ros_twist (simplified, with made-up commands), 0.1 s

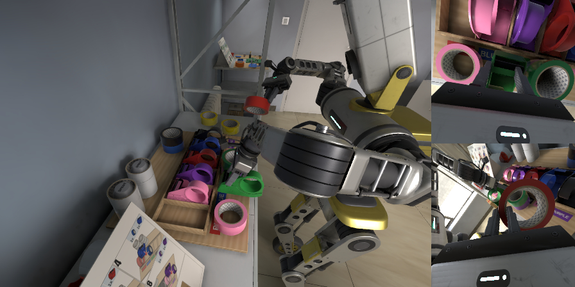R 287 -223 277, 40 79 -46, 72 -59 -38, 17. L 419 62 107, 37 -2 -93, -6 -100 0, 49. Base. Camera 421 546 605, 8 -80 -59, -99 -11 1

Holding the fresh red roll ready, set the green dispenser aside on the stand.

right_twist: {linear: {x: 0.000, y: 0.000, z: 0.000}, angular: {x: 0.00, y: 0.00, z: 0.00}}
right_gripper: {position: 0.000}
left_twist: {linear: {x: -0.006, y: 0.003, z: -0.056}, angular: {x: 0.00, y: 0.00, z: 0.00}}
left_gripper: {position: 0.030}
cmd_vel: {linear: {x: 0.000, y: 0.000}, angular: {z: 0.00}}
